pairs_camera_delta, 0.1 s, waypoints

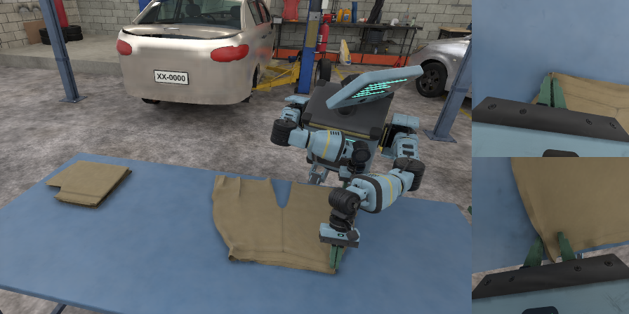R 484 157 1231, -2 86 51, -98 -13 18, 30. L 310 338 902, -9 98 15, -98 -12 16, 3. Base. Camera 1588, 2 -86 -51

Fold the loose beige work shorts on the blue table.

R: position x=+1 y=+2 z=+1 rotation rx=+0.1 ry=+0.6 rz=+0.1 grip=-1 | L: position x=+0 y=+0 z=+0 rotation rx=+0.0 ry=+0.1 rz=+0.0 grip=-3 | base forward=+0 left=+0 turn_left=+0.0
